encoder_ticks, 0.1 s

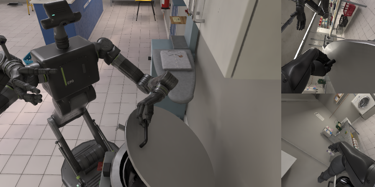R joints 74 64 -16 144 -129 90 -38, 387 -239 1392, 76 65 -3, 65 -76 -1, 96, tips 15 -12 123, 21 106 124, 4 106 125, -13 107 122, -28 104 102. L joints 54 19 -21 87 89 -80 -84, 548 44 1114, 51 -51 -69, 42 85 -32, 0, tips 11 -44 123, 22 -50 123, 4 -61 127, -12 -67 122, -27 -52 109. Torso joints 336. Camera 969 -388 1761, -56 54 -62, 69 72 0
2887,2771,1866,3684,583,3077,1611,96,15,-12,123,21,106,124,4,106,125,-13,107,122,-28,104,102,2662,2266,1807,3036,3065,1138,1090,0,11,-44,123,22,-50,123,4,-61,127,-12,-67,122,-27,-52,109,336

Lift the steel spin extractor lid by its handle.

2889,2771,1866,3686,584,3079,1613,96,15,-12,123,21,106,124,4,106,125,-13,107,122,-28,104,102,2685,2279,1868,3011,3081,1176,1138,0,22,-72,109,20,-41,119,5,-45,119,-12,-60,120,-27,-52,109,336
